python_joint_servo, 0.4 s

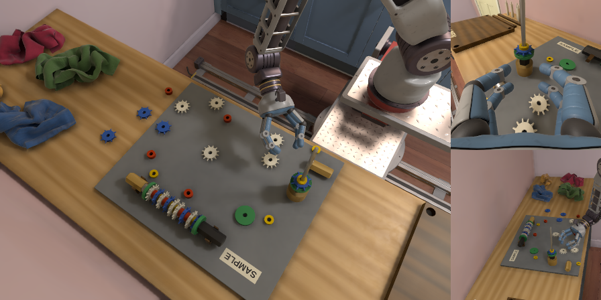R joints 56 38 129 69 70 -77, 658 -175 108, 59 69 -41, 76 -64 1, 46, tips 18 -32 147, 18 31 147, -18 31 147, -18 -31 147. Torso joints 418. Base. Camera 1074 -55 853, -37 -30 -88, -57 82 -4
arm.servo_j([0.984, 0.659, 2.244, 1.199, 1.219, -1.340])
arm.gripper.move(0.046)
arm.move_thumb(0.018, -0.032, 0.147)
arm.move_index(0.018, 0.031, 0.147)
arm.move_middle(-0.018, 0.031, 0.147)
arm.move_ring(-0.018, -0.031, 0.147)
torso.move(0.418)
base.move(0.000, 0.000, 0.000)

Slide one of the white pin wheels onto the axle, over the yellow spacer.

arm.servo_j([1.141, 0.751, 2.220, 1.146, 1.204, -1.404])
arm.gripper.move(0.049)
arm.move_thumb(0.018, -0.033, 0.147)
arm.move_index(0.018, 0.032, 0.147)
arm.move_middle(-0.018, 0.033, 0.147)
arm.move_ring(-0.018, -0.033, 0.147)
